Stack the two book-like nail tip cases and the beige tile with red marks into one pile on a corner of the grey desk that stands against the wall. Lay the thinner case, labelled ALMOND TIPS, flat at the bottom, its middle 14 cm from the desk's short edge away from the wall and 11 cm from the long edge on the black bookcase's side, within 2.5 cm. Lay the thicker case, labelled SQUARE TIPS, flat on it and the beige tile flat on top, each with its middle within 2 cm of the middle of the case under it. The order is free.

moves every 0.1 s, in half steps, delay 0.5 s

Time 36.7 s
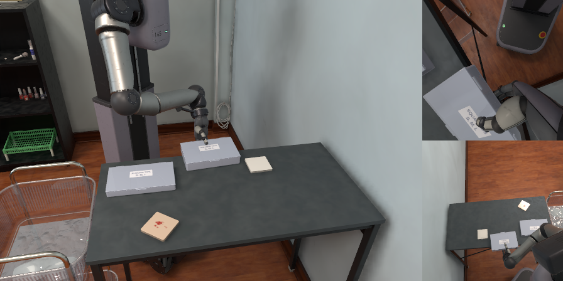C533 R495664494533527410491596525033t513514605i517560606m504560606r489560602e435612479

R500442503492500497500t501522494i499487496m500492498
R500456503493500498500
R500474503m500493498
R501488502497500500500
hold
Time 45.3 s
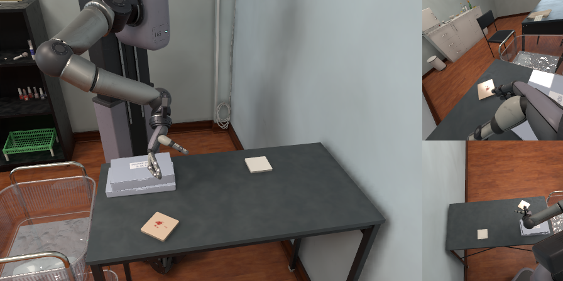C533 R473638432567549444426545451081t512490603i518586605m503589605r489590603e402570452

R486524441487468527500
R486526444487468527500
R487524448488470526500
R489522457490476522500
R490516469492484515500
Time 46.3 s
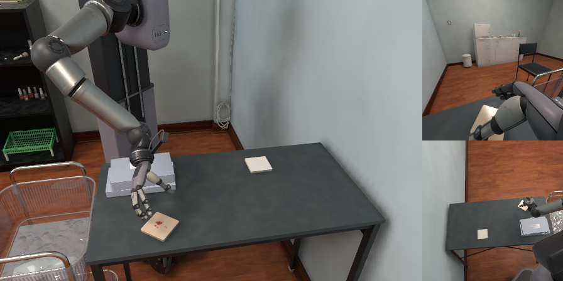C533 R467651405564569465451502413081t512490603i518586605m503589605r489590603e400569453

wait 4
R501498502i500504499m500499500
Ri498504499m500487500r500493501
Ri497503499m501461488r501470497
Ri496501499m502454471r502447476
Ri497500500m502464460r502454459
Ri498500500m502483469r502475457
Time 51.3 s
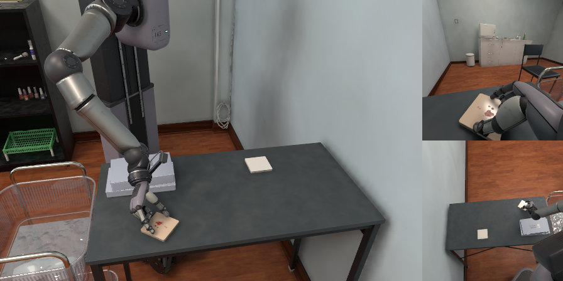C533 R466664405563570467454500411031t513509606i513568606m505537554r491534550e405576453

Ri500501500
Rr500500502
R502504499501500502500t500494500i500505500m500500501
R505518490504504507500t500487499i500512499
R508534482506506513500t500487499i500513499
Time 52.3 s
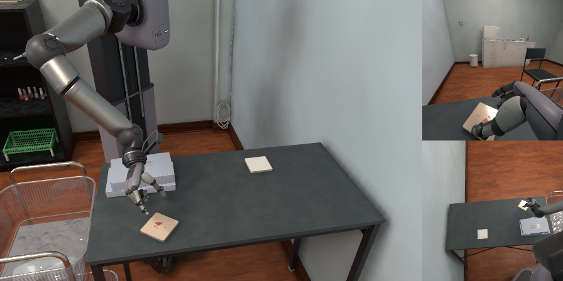C533 R464652407562572470457500410052t513496604i512583605m505537562r491534556e398568453

R500524503
R500522503
R501520502
R501512502
hold
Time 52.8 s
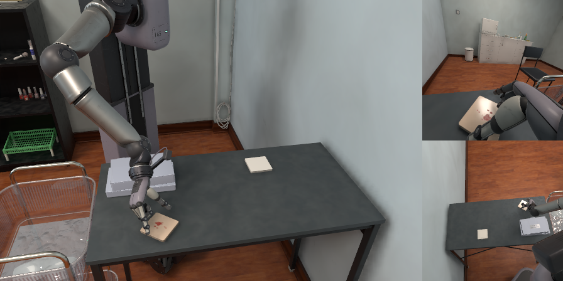C533 R465662404555579472455500411060t513489603i512587604m505537562r491534556e405573452

hold
Ri500502499
hold
Rt500505501i500494501
Rt500512501i500489500
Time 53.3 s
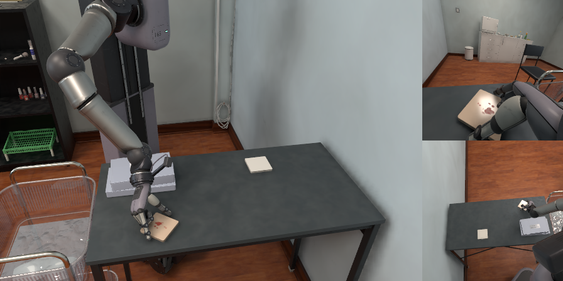C533 R466667404555579472455500411060t513489603i512587604m505537562r491534556e408576452

Rt500513501i500490500
Rt500505501i500499500
Rt500508502i500494502m500500498r500500498
Rt499513503i500487503m500500497
Rt499513502r500500497
Rt499514501i500485501m500500497
Ri500486501r500500498
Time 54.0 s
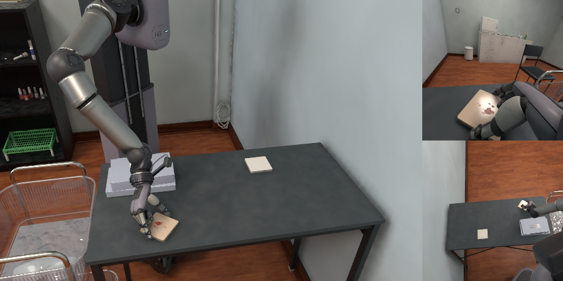C533 R465667404555579472455500411050t513497604i513580605m505537562r491534556e407576452

Rm500500497r500500498
R501498502r500500498
R501486502
R501468502m500500498r500500498
R500446503
R498432510500496500500
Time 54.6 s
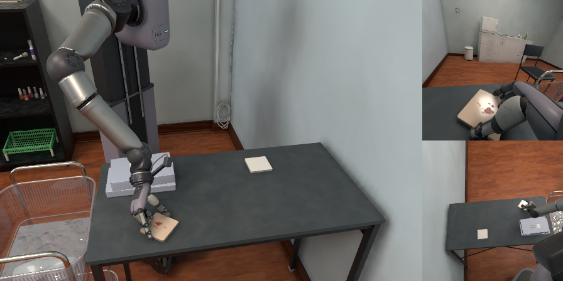C533 R465667404555579472455500411049t513497605i513580606m505537558r491534552e407576452

R491426521500492500500t501514501m500500498r500501498
R489430528500488500500
R488444529500488500500
R491462523500490500500
R496480514m500501499r500501499
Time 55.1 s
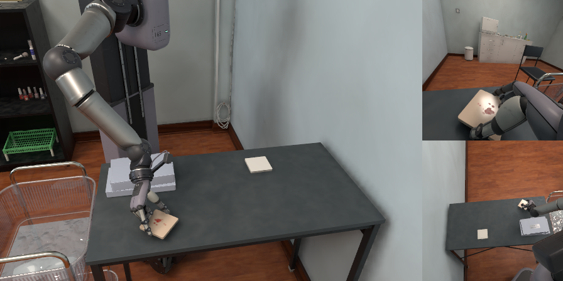C533 R465663404555579472454500411049t512497605i512580606m505537555r491534550e405573452

hold
hold
hold
R493496519500492500500
R484496540499484498500
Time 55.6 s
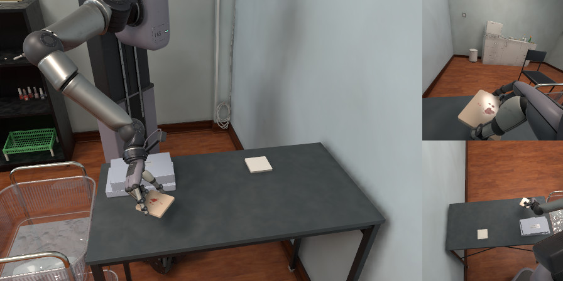C533 R463649409557579476461500408049t512497605i512580606m506537553r491535548e394564454

R472494566499474498500
R465492585500466497500
R460490598500460497500
R458490605500456497500
R459490606500454497500
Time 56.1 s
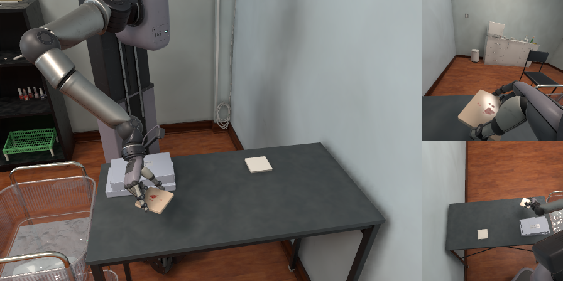C533 R462648412558579479466500406049t512497605i512580606m505538552r491536547e392563455

R459492606500456497500e464460528
R461496599500458497500e476464521
R468504588500464497500e485476513
R478516564502472499500
R487526540502482499500
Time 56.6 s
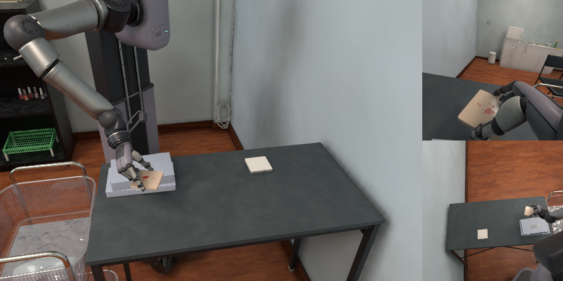C533 R454647431563578494491500400049t512497605i512580606m505538552r491536547e383557460

R494532518
R499530508
R501520502
R501508502
hold
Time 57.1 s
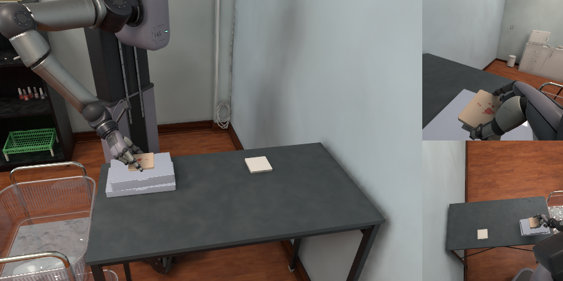C533 R447648450563577512518500402049t512497605i512580606m505538552r491536547e378551464

hold
Rt500510501i500490501
Rt500503501i500497501
Rt500499500i500501500
Rt500498500i500502500
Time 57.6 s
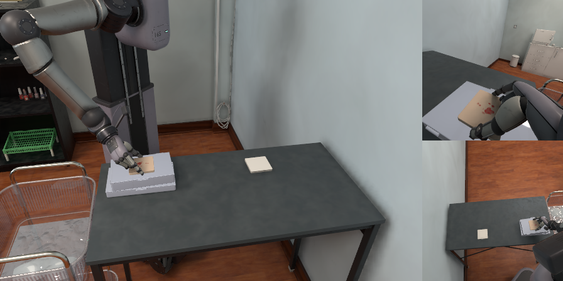C533 R446652452563576514521500402049t513498605i513580606m505538552r491536547e380554462

Rt500497500i500502500
Rt500496499i500503499
Rt500495499i500505499m500499504r500499504
R501500502i500507498m500498506
Rm500499506r500500505
Ri500503499m500500505r500499505
Rm500500504r500499504
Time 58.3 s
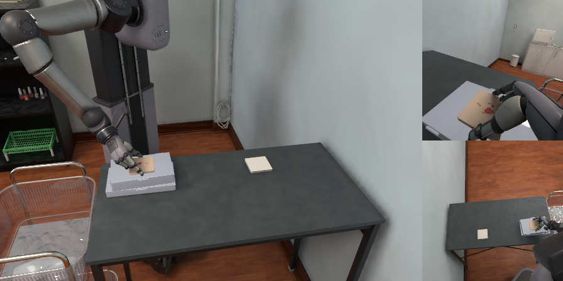C533 R446653452563577514521500402054t513494605i513583606m505538552r491536547e380555462

Rm500500503r500499503
Rm500500502
Ri500499500
hold
hold
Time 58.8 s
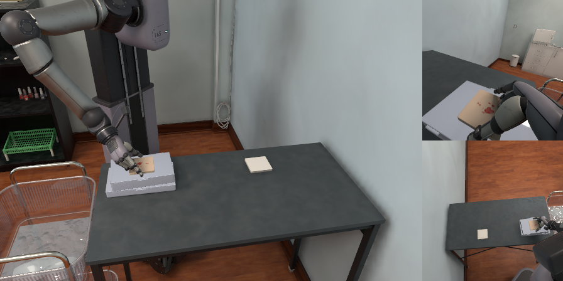C533 R446653452563577514521500402061t513490603i513589604m505536560r492534554e380555462

Ri500501500
hold
hold
hold
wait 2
R503496500
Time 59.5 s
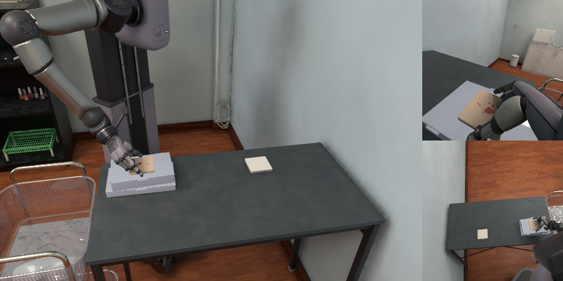C533 R446653452563577514521500402061t513490603i513589604m505536562r492534555e380555462

R503482500
R501464502
R498440501
R491422505
R471412509
R449412515
R435420519e458414586
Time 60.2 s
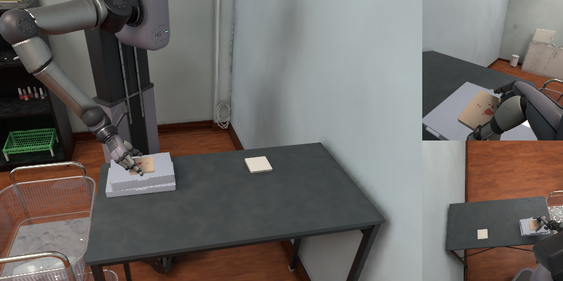C533 R446650451563577514521500402061t513490603i513589604m505536562r492534555e379553463

R432434519
R442452516
R458468512
R478482508
hold
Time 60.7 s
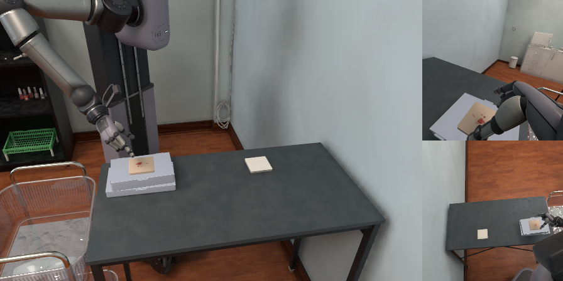C533 R438632453563577513521500402061t513490603i513589604m505536562r492534555e369536478

hold
hold
hold
hold
hold
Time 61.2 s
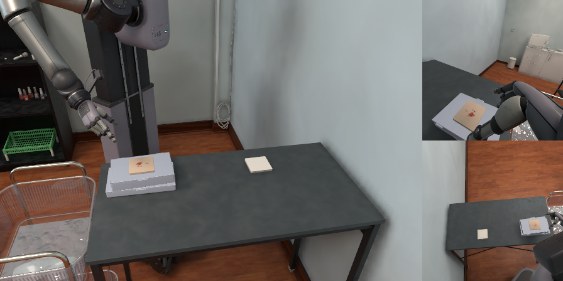C533 R429625456563577513521500402061t513490603i513589604m505536562r492534555e365528488

R502498499
hold
hold
R503500500
hold
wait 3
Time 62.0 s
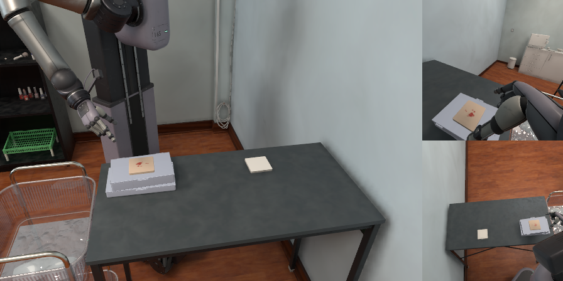C533 R429625456563576514521500402061t513490603i513589604m505536562r492534555e365528489

hold
hold
hold
hold
hold
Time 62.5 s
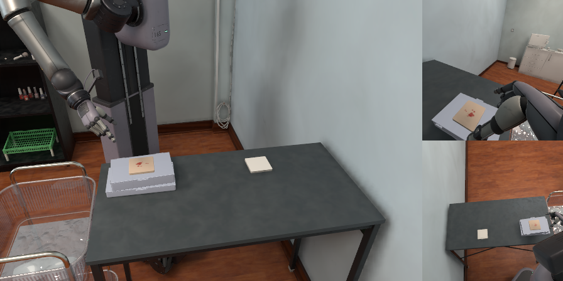C533 R429625455563577514521500402061t513490603i513589604m505536562r492534555e365528488

hold
hold
hold
hold
hold
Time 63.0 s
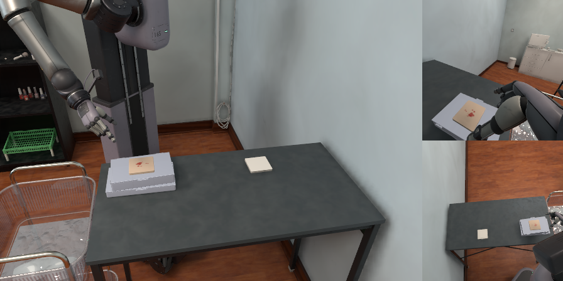C533 R429625455563577514521500402061t513490603i513589604m505536562r492534555e365528488

done
